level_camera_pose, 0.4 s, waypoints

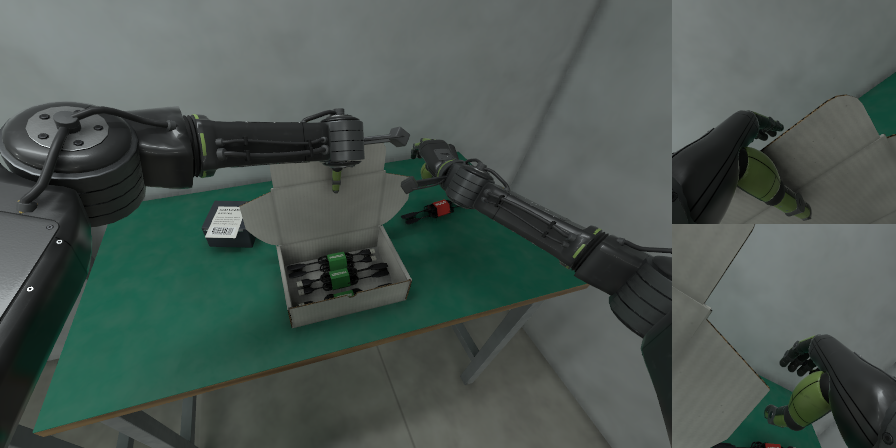R 202 438 638, -6 81 59, -9 -59 80, 56, tips 15 11 124, 21 82 125, 4 83 125, -13 83 122, -27 85 109. L -12 374 563, -7 94 34, 20 34 -92, 96, tips 15 12 123, 21 -106 124, 4 -106 125, -13 -107 122, -28 -104 102. Base. Head -3 44. Camera 634, 0 70 71, 100 0 0
R551609409494581559491441580056t500500500i500500500m500500500r500500500l500500500 L497594391493594534520534408096t500500500i500500500m500500500r500500500l500500500 B500500500 E500500

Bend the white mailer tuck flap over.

R551609409494581559491441580055i500499500 L497594391493594534520535408096i500501500 E501500
